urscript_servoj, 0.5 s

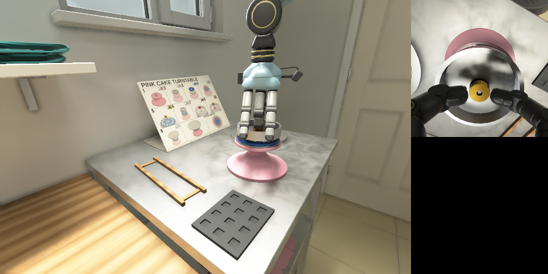R joints 23 39 28 117 -35 32 -92, 634 -1 141, 0 -1 -100, -54 84 -1, 29, tips 0 -28 158, 30 124 157, 0 25 160, -30 125 157. Torso joints 634. Base. Camera 311 463 315, 73 -58 -35, -63 -77 -4
servoj([0.4004, 0.6768, 0.4972, 2.0479, -0.6126, 0.5656, -1.6050])
rq_move(206)
set_thumb([0.000, -0.028, 0.158])
set_index([0.030, 0.124, 0.157])
set_middle([0.000, 0.025, 0.160])
set_ring([-0.030, 0.125, 0.157])
set_torso([0.634])
set_base([0.000, 0.000, 0.0000])

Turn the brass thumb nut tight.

servoj([0.5857, 0.7610, 0.7277, 2.0522, -0.8560, 0.6556, -2.4120])
